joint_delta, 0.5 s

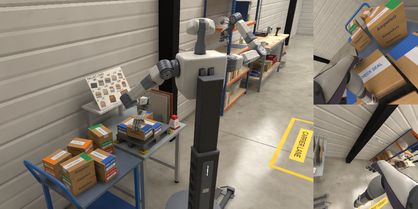R joints 93 72 -45 99 -99 103 -158, 490 -427 795, 0 0 -100, 100 0 0, 96, tips 15 -12 123, 21 106 124, 4 106 125, -13 107 122, -28 104 102. L joints 26 43 -60 89 44 -106 167, 364 343 189, -6 -7 -100, 62 -79 2, 96, tips 16 17 121, 22 -112 120, 4 -110 124, -12 -110 120, -28 -104 102. Torso joints 936. Base. Camera -1412 716 1202, 87 -26 -41, -28 -96 -1

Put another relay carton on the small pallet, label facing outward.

R497503500503501497501500 L498463471416470562494500t498489503i499510503m500508502r500506501l500500500 T502 B500500500
